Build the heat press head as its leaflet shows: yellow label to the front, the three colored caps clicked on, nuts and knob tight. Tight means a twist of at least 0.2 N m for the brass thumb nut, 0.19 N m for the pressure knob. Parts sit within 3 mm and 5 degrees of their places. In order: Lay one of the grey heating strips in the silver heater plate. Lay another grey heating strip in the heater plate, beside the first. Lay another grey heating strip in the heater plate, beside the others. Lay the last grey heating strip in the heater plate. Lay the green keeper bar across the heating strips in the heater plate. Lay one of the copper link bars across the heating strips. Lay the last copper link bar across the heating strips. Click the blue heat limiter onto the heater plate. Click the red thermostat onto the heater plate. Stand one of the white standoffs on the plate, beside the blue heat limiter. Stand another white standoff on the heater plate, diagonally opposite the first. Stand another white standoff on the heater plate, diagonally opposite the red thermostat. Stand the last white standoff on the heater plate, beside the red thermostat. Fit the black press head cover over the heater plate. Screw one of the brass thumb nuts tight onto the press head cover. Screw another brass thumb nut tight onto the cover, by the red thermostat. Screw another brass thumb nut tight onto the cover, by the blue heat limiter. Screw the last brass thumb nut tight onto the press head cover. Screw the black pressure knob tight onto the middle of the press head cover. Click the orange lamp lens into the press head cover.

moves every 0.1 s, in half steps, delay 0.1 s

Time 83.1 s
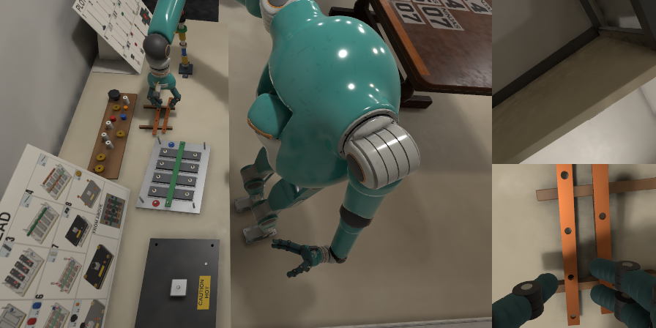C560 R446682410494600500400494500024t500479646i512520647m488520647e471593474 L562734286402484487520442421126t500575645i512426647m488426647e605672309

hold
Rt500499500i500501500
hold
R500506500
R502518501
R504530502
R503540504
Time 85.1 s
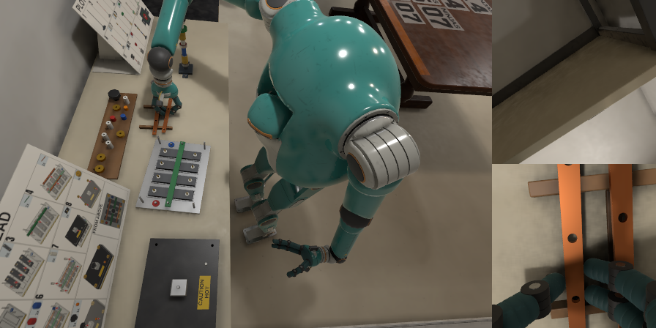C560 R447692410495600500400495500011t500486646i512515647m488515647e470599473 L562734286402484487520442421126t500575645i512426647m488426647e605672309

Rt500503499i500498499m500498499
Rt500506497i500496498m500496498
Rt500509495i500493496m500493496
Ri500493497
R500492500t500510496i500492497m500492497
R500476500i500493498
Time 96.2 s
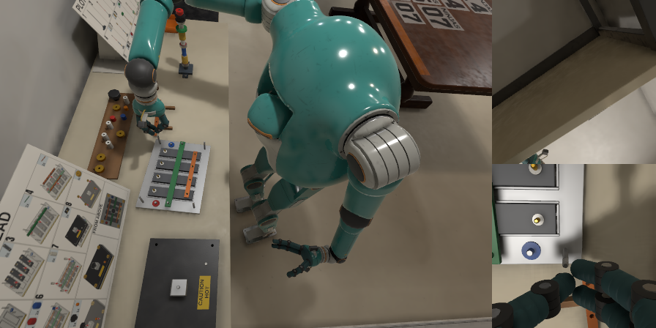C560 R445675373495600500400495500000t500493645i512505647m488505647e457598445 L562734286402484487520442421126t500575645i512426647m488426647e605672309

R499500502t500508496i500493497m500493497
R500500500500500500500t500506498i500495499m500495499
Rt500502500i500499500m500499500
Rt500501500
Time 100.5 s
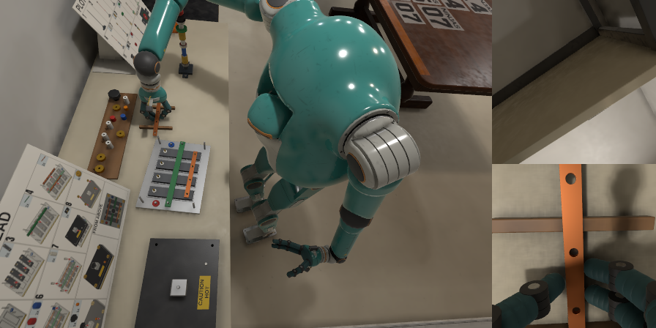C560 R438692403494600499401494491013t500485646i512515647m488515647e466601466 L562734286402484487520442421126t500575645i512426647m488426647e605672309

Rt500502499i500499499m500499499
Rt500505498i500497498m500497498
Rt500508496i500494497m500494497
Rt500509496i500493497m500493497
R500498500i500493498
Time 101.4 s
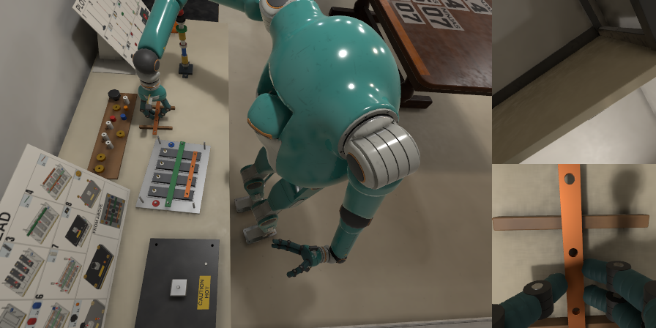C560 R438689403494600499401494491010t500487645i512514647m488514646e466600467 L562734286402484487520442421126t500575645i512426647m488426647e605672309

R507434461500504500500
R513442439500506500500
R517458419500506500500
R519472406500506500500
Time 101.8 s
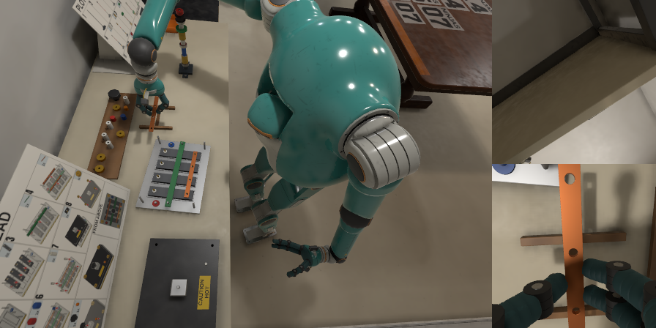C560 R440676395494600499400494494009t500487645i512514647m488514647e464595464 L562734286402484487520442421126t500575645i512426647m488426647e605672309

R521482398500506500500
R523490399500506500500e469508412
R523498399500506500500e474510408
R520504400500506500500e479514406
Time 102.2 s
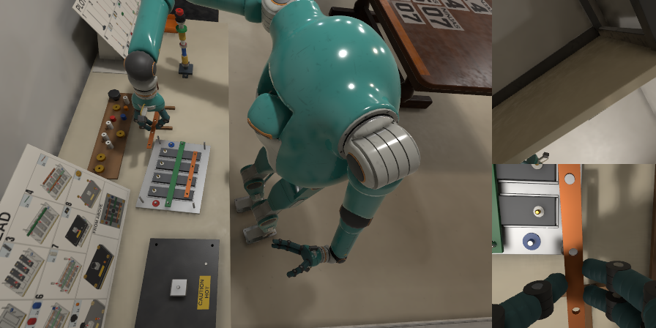C560 R444672374494600500400494499009t500487645i512514647m488514647e457597447 L562734286402484487520442421126t500575645i512426647m488426647e605672309

R521512398e487520403
R519520406499504502500e493522409
R516532425499506502500
R513544448
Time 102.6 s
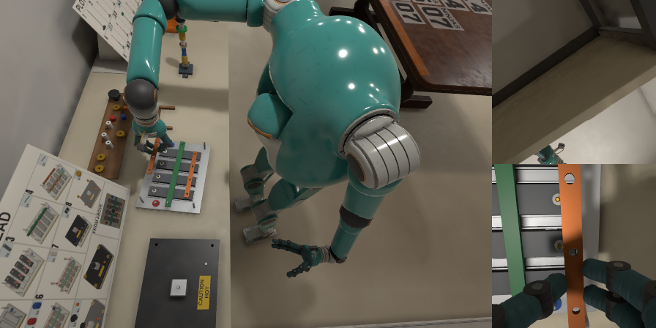C560 R450675350493600500400493503009t500487645i512514647m488514647e454602422 L562734286402484487520442421126t500575645i512426647m488426647e605672309

R507540474498502499500
R502536492498502499500
R499522497
R501506498499500502500
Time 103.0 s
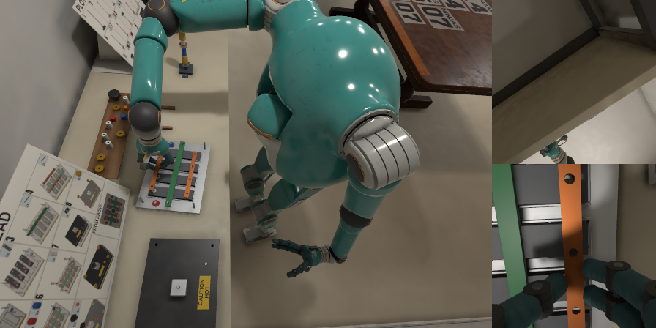C560 R451684345494600500400494505009t500487645i512514647m488514647e455607418 L562734286402484487520442421126t500575645i512426647m488426647e605672309

hold
hold
R501506503
R504512502
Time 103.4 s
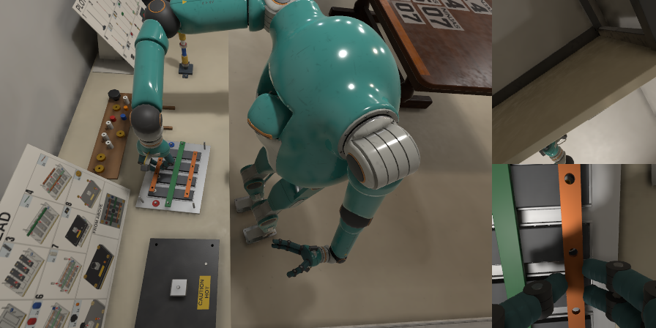C560 R451684345493600500400493505009t500487645i512514647m488514647e455607418 L562734286402484487520442421126t500575645i512426647m488426647e605672309

R502514501
R501512498
R500512500
R500510500
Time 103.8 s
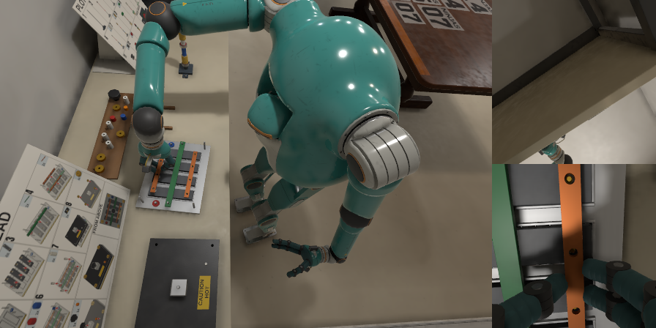C560 R451686345493600500400493505009t500487645i512514647m488514647e455608418 L562734286402484487520442421126t500575645i512426647m488426647e605672309

R500506500
hold
hold
hold
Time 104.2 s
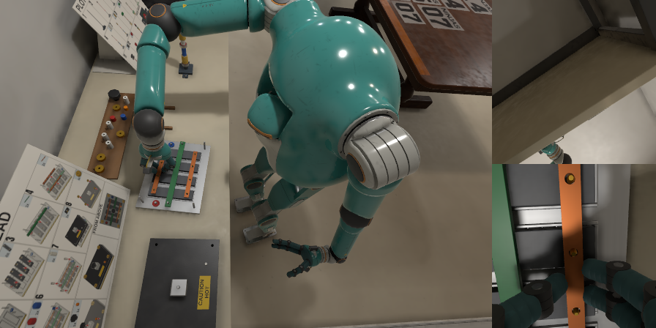C560 R451688345493600500400493505009t500487645i512514647m488514647e455609418 L562734286402484487520442421126t500575645i512426647m488426647e605672309

R500500500t500504499i500496499m500497499
Rt500501500i500499500m500499500
Rt500498500i500502500m500502500
Rt500497500i500503500m500503500
Rt500496500i500504500m500504500
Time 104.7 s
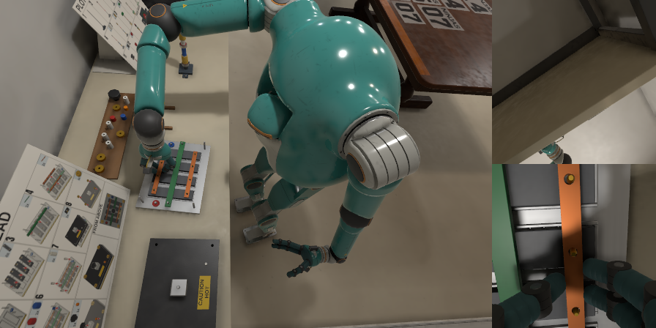C560 R451688345493600500400493505013t500485646i512515647m488515647e455609418 L562734286402484487520442421126t500575645i512426647m488426647e605672309

Rt500496500i500504500m500504500
hold
Rt500498500
hold
hold
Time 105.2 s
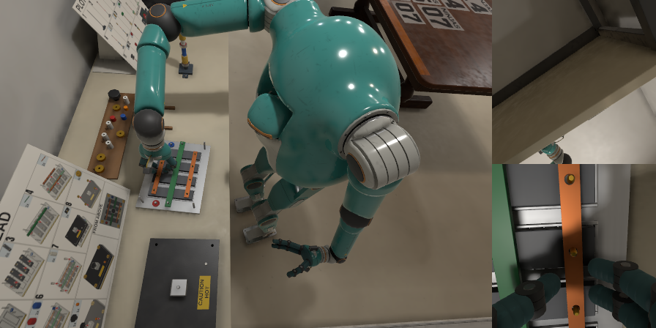C560 R451688345493600500400493505022t500480646i512519647m488519647e455609418 L562734286402484487520442421126t500575645i512426647m488426647e605672309

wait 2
R500492500
R500478500
R495468504502510501500
R488464514500526500500
R479466527501540498500
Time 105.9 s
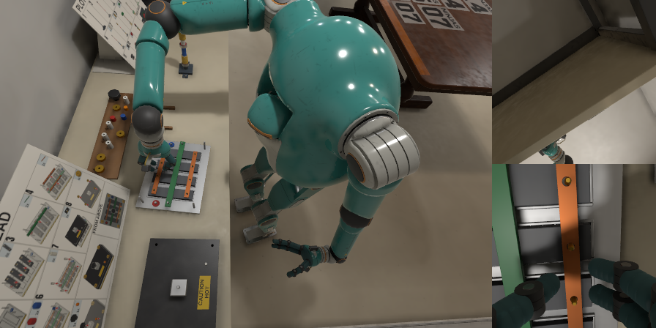C560 R451684345493600500401493508022t500480646i512519647m488519647e455607418 L562734286402484487520442421126t500575645i512426647m488426647e605672309

R468474540499548497500
R459482549499552497500
R457490552499554497500
R457496552498554499500
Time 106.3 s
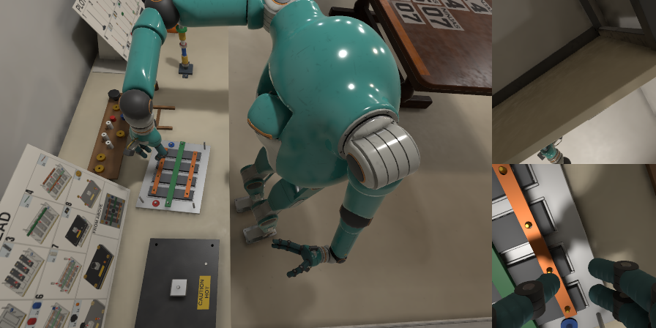C560 R444678354495600502409495541022t500480646i512519647m488519647e454604426 L562734286402484487520442421126t500575645i512426647m488426647e605672309

R455500553500556500500
R455500553500556500500
R457500552499554497500
R456500554498554499500
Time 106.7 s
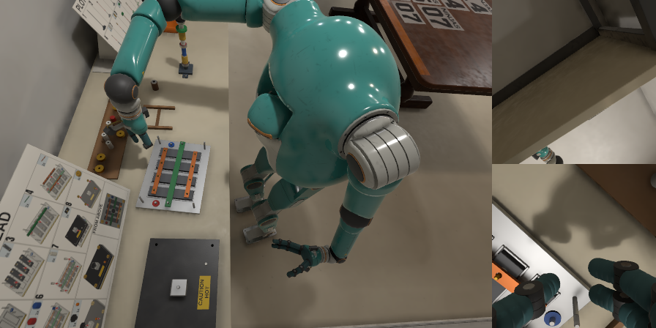C560 R435677365497600503433496574022t500480646i512519647m488519647e455604434 L562734286402484487520442421126t500575645i512426647m488426647e605672309

R456500554498554499500
R456500554498554499500
R455500553498554499500
R455498551499554502500
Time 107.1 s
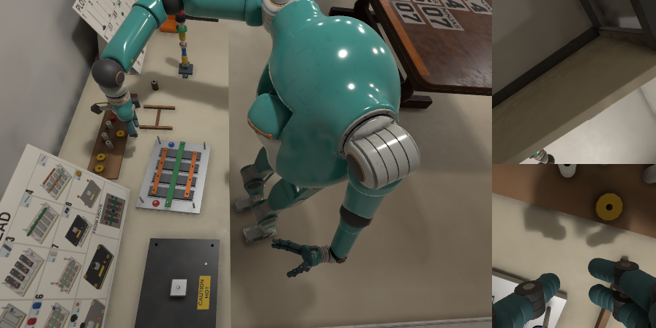C560 R425678377499600502469498595022t500480646i512519647m488519647e456604442 L562734286402484487520442421126t500575645i512426647m488426647e605672309

R457500552499554502500
R457500552498554499500
R456500554498554499500
R458500550499552502500
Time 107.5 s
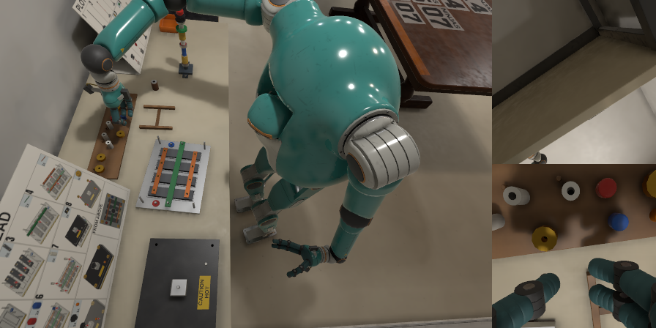C560 R416677388500600501509499600022t500480646i512519647m488519647e458603447 L562734286402484487520442421126t500575645i512426647m488426647e605672309

R464504544499546502500
R474508534499534502500
R486516518500518500500
R494516508500508500500
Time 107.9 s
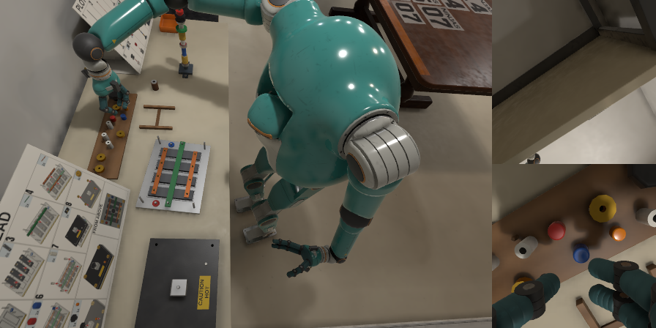C560 R408679398500600500543500590022t500480646i512519647m488519647e459604450 L562734286402484487520442421126t500575645i512426647m488426647e605672309

hold
hold
R500500500
hold
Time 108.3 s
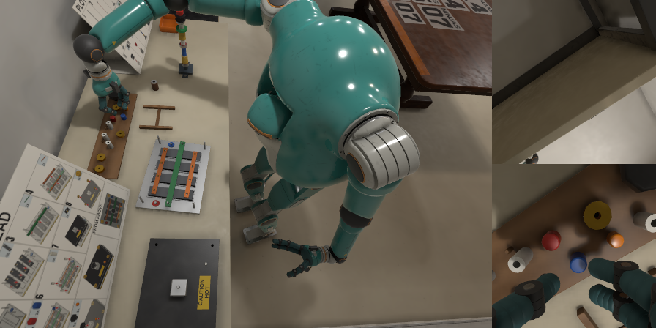C560 R407680398500600500545500589022t500480646i512519647m488519647e459605450 L562734286402484487520442421126t500575645i512426647m488426647e605672309

Rt500498500i500501500m500501500
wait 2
Rm500501500
R501506498
R503518499
R504532500
R502540501
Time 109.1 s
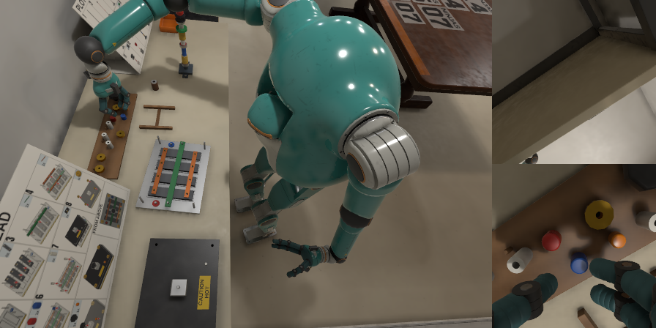C560 R407682398500600500545500589025t500478646i512520647m488520647e459606450 L562734286402484487520442421126t500575645i512426647m488426647e605672309

R500538500
R500532500
R500520500
hold
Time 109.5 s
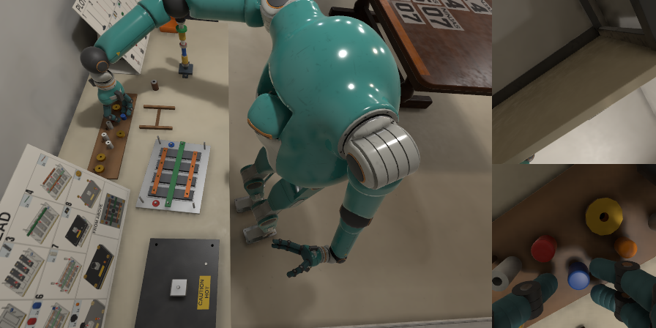C560 R408690398500600500545500589025t500478646i512520647m488521647e459610448 L562734286402484487520442421126t500575645i512426647m488426647e605672309

hold
hold
Rt500506500i500494500m500494500
hold
Rt500506500i500494500m500494500
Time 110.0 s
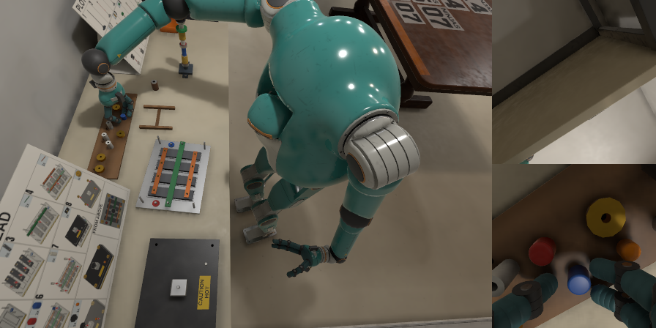C560 R408691398500600500545500589023t500479646i512519647m488520647e459610448 L562734286402484487520442421126t500575645i512426647m488426647e605672309

Rt500506500i500494500m500494500
Rt500506500i500494500m500494500
Rt500506500i500494500m500494500
Rt500506497i500495498m500495498
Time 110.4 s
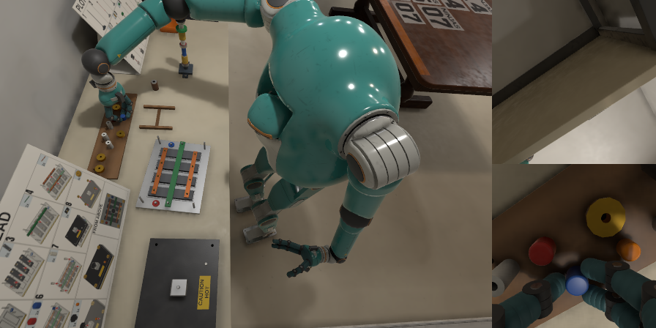C560 R408691398500600500545500589010t500486646i512513648m488513647e459610448 L562734286402484487520442421126t500575645i512426647m488426647e605672309

Rt500516492i500487494m500488494
Rt500526485i500479489m500480490
Rt500528483i500478488m500478489
R500494500t500527484
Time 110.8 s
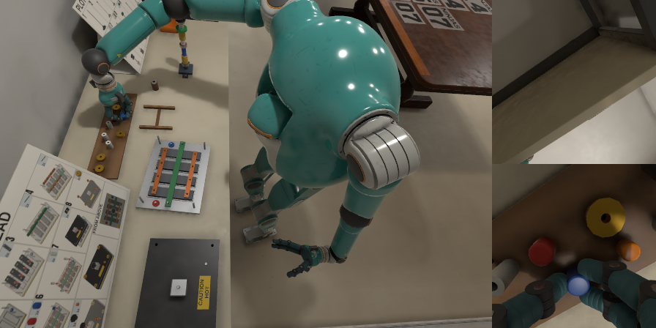C560 R408691398500600500545500589005t500488645i512511647m488511647e459610448 L562734286402484487520442421126t500575645i512426647m488426647e605672309

R500480500i500478489m500478489
R504462497500502500500t500526485
R510448494500506500500
R523444487500510500500
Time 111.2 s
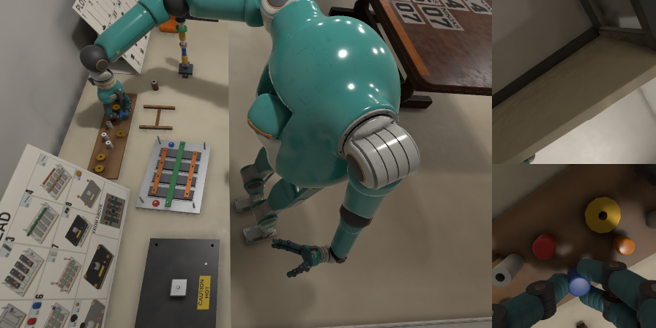C560 R408685398500600500546500589004t500489645i512511646m488511647e459607450 L562734286402484487520442421126t500575645i512426647m488426647e605672309

R539446477500514500500
R557456469500516500500
R570468460501518498500
R580480454501520498500e499484502
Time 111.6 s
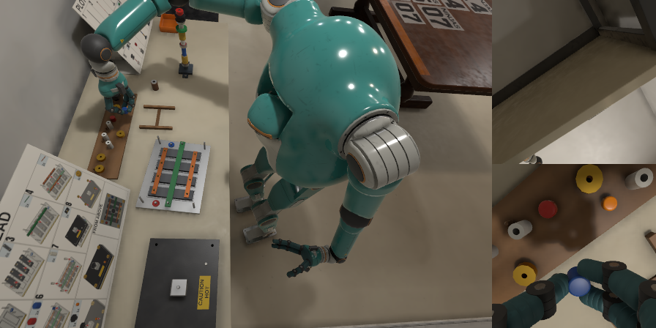C560 R416675393499600500554501584004t500489645i512511646m488511647e460602453 L562734286402484487520442421126t500575645i512426647m488426647e605672309

R584488451500522500500
R586496452498522499500
R586502452499520497500
R583510453501520498500
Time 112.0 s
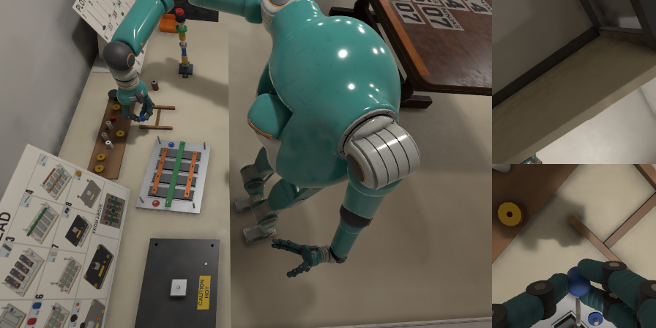C560 R434672383499600500566501575004t500489645i512511646m488511647e459600453 L562734286402484487520442421126t500575645i512426647m488426647e605672309

R580520454501520498500
R569530462500518500500
R550538472498516499500
R532542483499512497500
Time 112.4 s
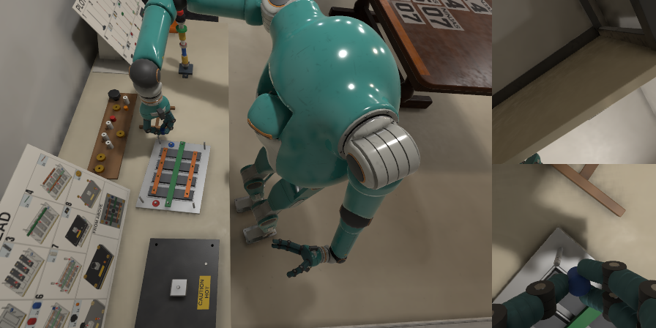C560 R451676374499600501576500565004t500489645i512511646m488511647e458605447 L562734286402484487520442421126t500575645i512426647m488426647e605672309

R513538493
R503528499500502500500
R500512500
hold
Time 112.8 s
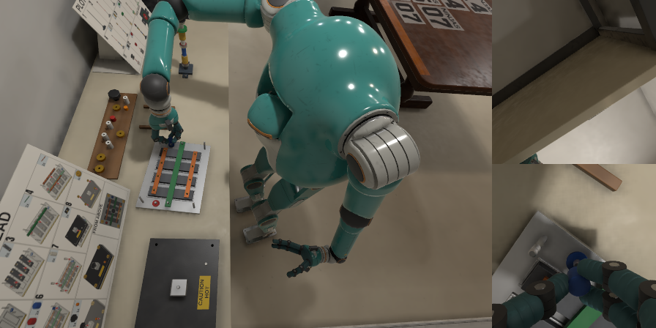C560 R455684372500600500580500560004t500489645i512511646m488511647e458610445 L562734286402484487520442421126t500575645i512426647m488426647e605672309

hold
R497508501502500496500
R495516504503500495500
R498516504503500495500
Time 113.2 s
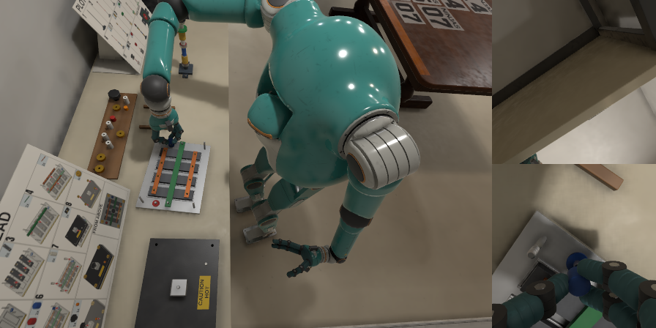C560 R455685372501600501580499560004t500489645i512511646m488511647e458611445 L562734286402484487520442421126t500575645i512426647m488426647e605672309

R499512502
R500512500
R500512500
R500514500
